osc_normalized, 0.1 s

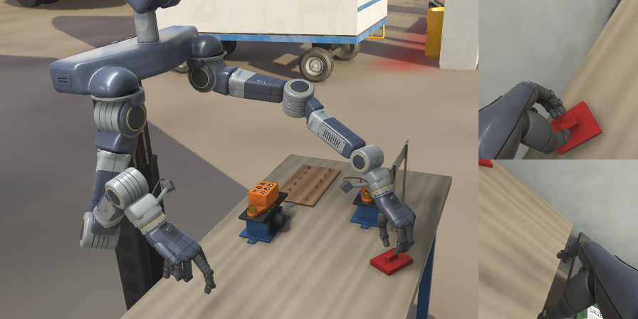R 374 -403 1007, 0 0 -100, 100 0 0, 95, tips 15 -8 124, 23 102 126, 6 102 126, -10 40 66, -21 39 59. L 714 35 907, 0 0 -100, -88 48 0, 24, tips 15 -27 124, 24 -66 125, 6 -66 125, -10 -40 66, -21 -39 60. Base. Camera 932 -1112 1668, -46 79 -40, 88 47 -7

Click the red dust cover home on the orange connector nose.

[0.000, 0.000, 0.000, 0.000, 0.000, 0.000, -0.97, 0.000, 0.000, 0.000, 0.000, 0.000, 0.000, 0.000, 0.000, 0.000, 0.000, 0.000, 0.000, 0.000, 0.000, 0.000, -0.001, 0.000, -0.036, 0.000, 0.000, 0.000, 0.50, 0.000, 0.000, 0.000, 0.000, 0.000, 0.000, 0.000, 0.000, 0.000, 0.000, 0.000, 0.000, 0.000, 0.000, 0.000, 0.000, 0.000, 0.000]
